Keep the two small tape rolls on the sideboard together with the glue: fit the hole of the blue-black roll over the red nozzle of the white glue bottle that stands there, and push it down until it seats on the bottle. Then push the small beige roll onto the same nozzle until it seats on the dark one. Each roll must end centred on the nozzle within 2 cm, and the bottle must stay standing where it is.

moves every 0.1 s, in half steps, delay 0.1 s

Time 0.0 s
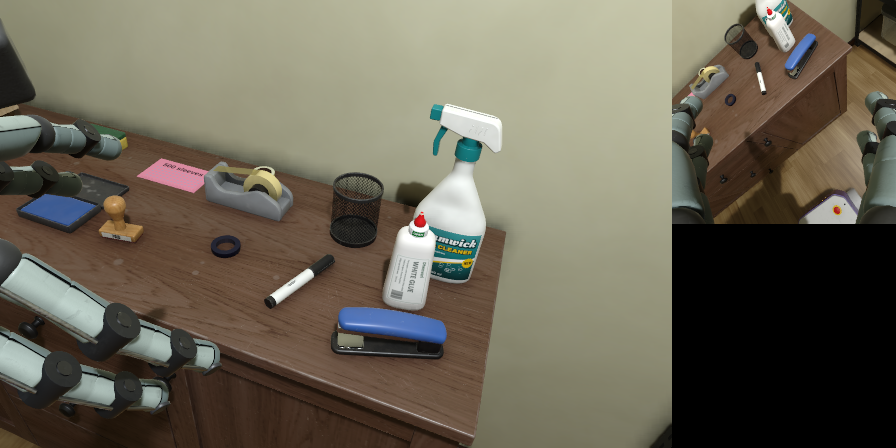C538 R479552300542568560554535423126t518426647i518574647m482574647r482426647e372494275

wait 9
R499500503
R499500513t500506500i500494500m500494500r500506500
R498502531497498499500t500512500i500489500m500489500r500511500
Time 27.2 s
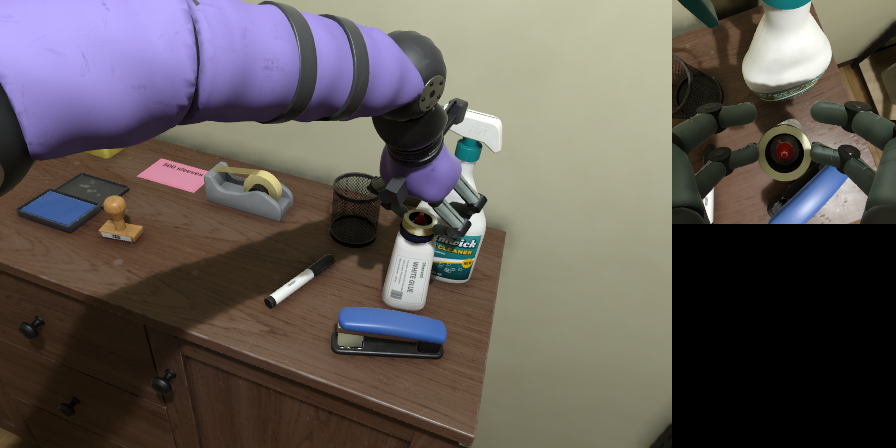C538 R542598379531587539578500437038t518473631i518527631m482527630r482472631e460530301

R500504500m500494499r500507497
hold
hold
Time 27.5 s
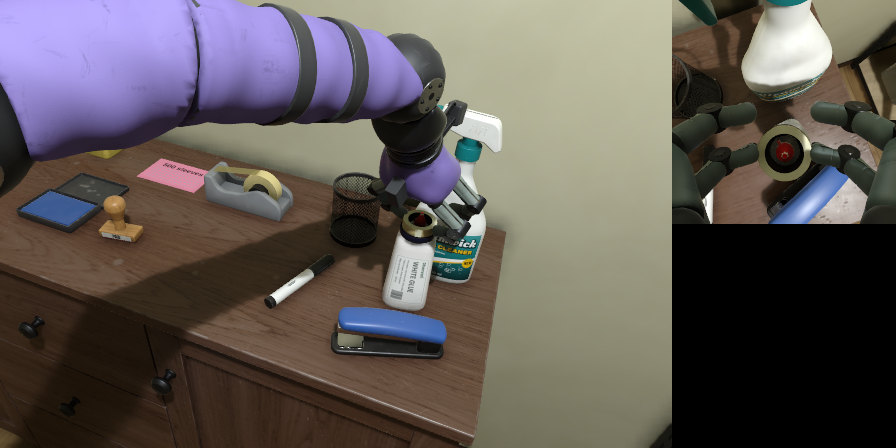C538 R542598379531587539578500437038t518473631i518527631m482527630r482472631e460531301

Rt500496500i500504500m500498499r500503498
Rt500492504i500510506m500505507r500497506
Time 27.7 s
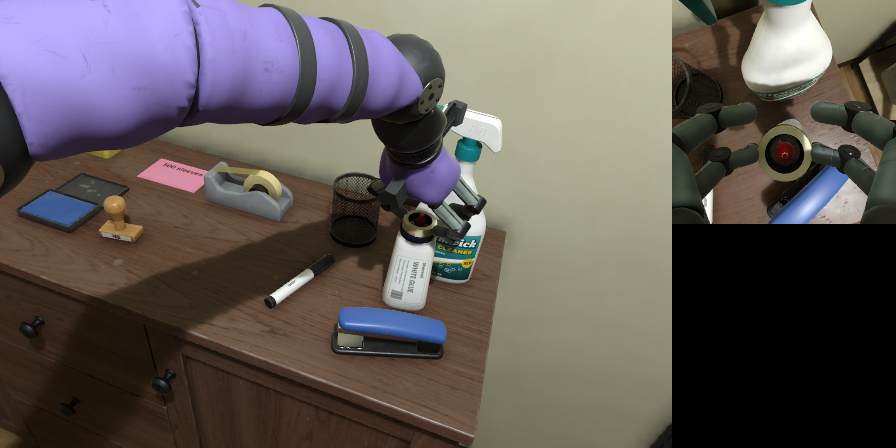C538 R542598379531587539578500437038t518473631i518527631m482527630r482472630e460531301

Rt500489510i500513513m500512516r500489516
Rt500485514i500513513m500515517r500486517
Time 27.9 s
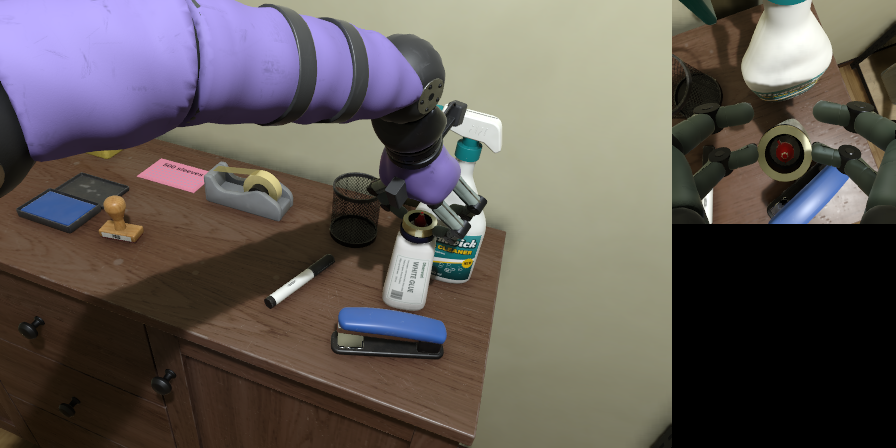C538 R542598379531587539578500437042t518471631i518529631m482528630r482472630e460531301

Rt500485511i500514509m500518510r500482511
R499498498m500511503r500488503
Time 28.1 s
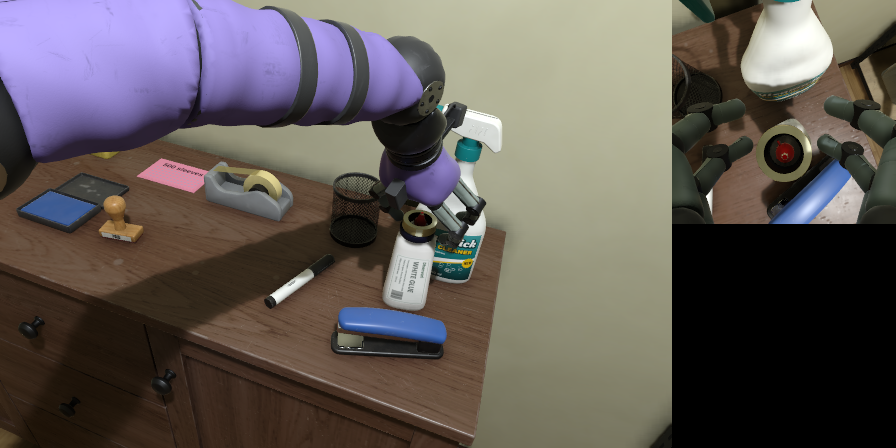C538 R542599379531587539578500437064t518461641i518541642m482539644r482462644e461531301

Ri500506502
Rm500502499r500497499
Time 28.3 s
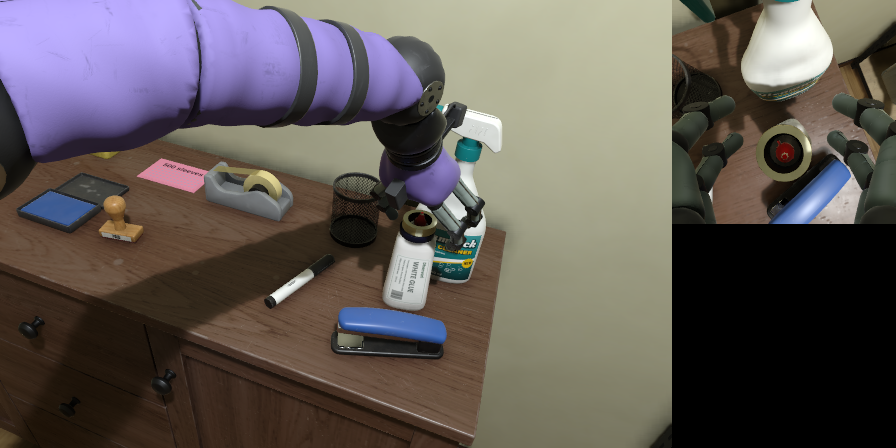C538 R542598379531587539578500437077t518453646i518547645m482547648r482454648e460531301

Rt500499499
Rt500499500
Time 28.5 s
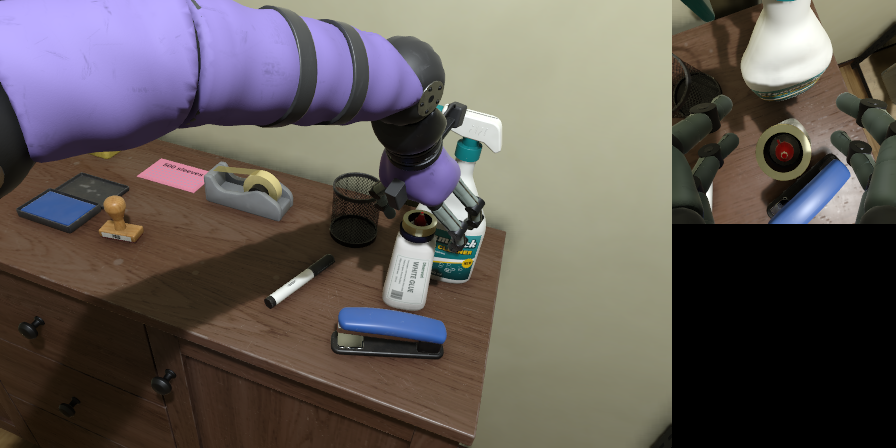C538 R542598379531587539578500437084t518451646i518551647m482550647r482450647e460531301

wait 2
R500494500
R500480500
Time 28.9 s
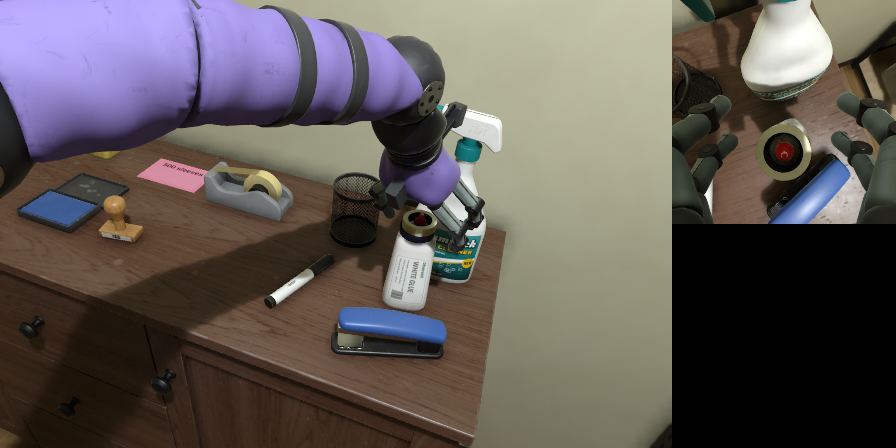C538 R542598379531587539578500437085t518450647i518551647m482550647r482450647e460530301

R495462498
R485438489
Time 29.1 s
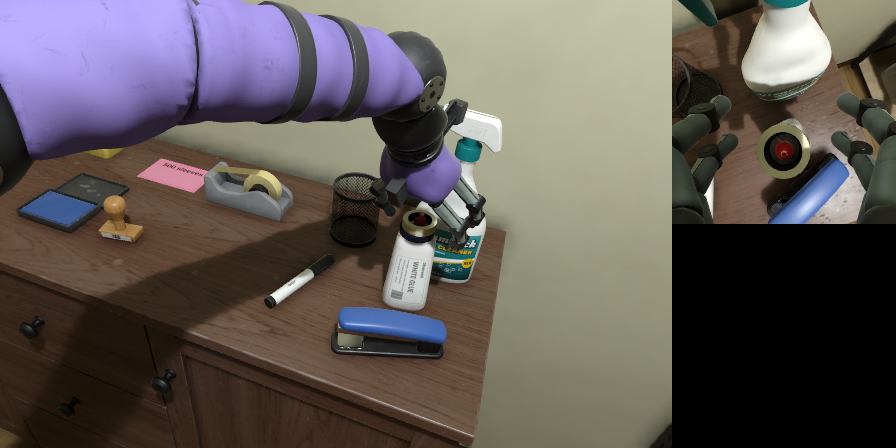C538 R542597379531587539578500437085t518450647i518551647m482550647r482450647e460530301

R469420478
R450420464e457438459
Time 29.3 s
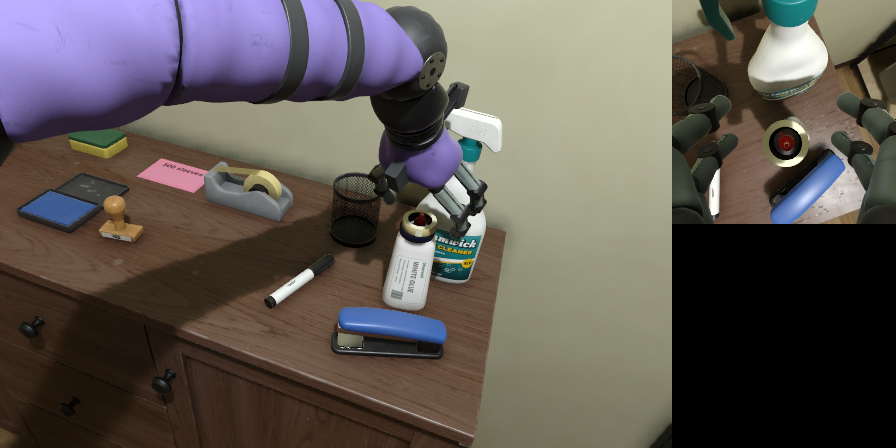C538 R541592379531587539578500437085t518450647i518551647m482550647r482450647e458527300

R436434455
R429450449
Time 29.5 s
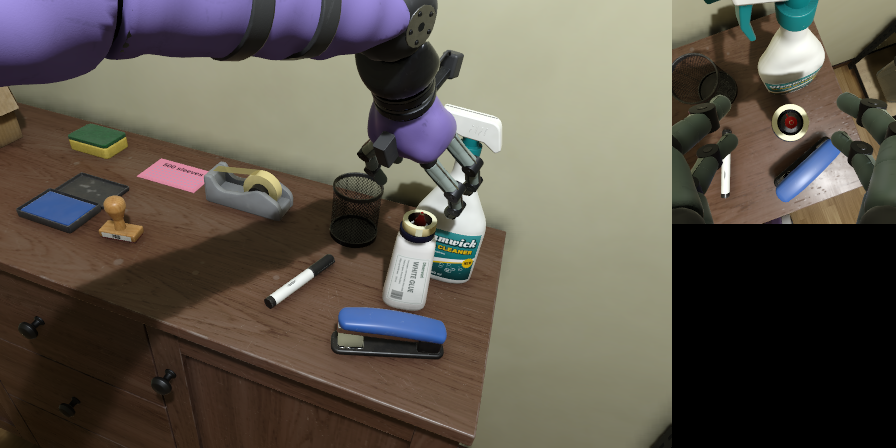C538 R535581375532586539578500437085t518450647i518551647m482550647r482450647e453520296

R430462451
R441474457
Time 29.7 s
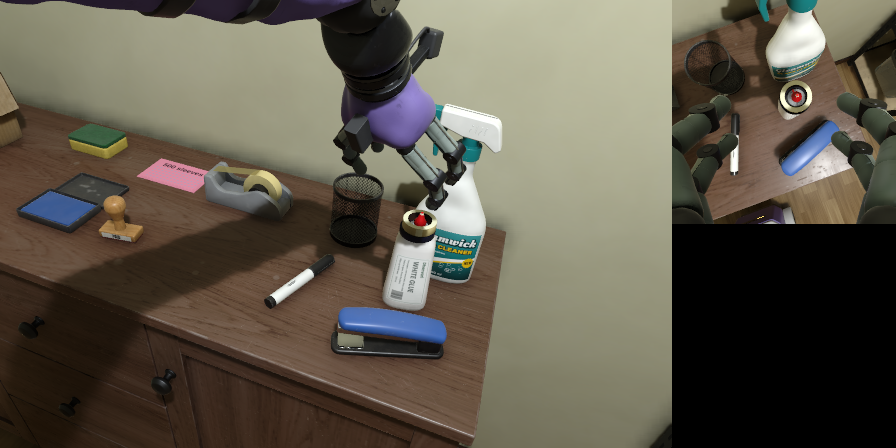C538 R527575369532586539578500437085t518450647i518551647m482550647r482450647e445512290

R454486467
R467492477
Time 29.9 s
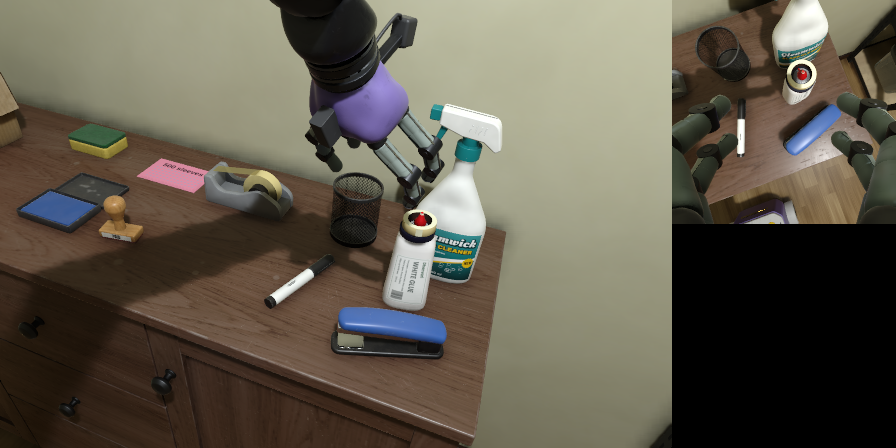C538 R522572365532586539577500437085t518450647i518551647m482550647r482450647e438506286

R481494486
R493498494
